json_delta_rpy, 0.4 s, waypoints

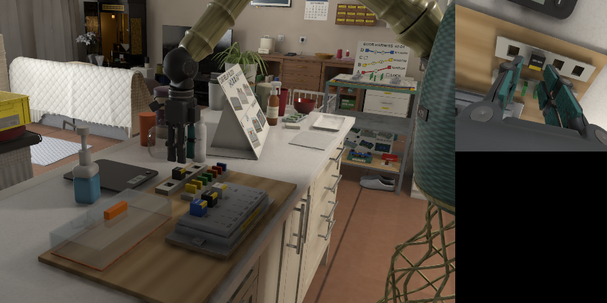R 780 -44 104, -1 0 -100, -32 -95 0, 34. Base. Camera 567 990 472, 8 -94 -32, -99 -10 4

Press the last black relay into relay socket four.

{"arm": {"position": {"x": 9.3, "y": -10.6, "z": -21.9}, "rotation": {"roll": -0.6, "pitch": -0.6, "yaw": 0.3}}, "base": {"forward": -0.8, "left": 0.0, "turn_left": 0.0}}
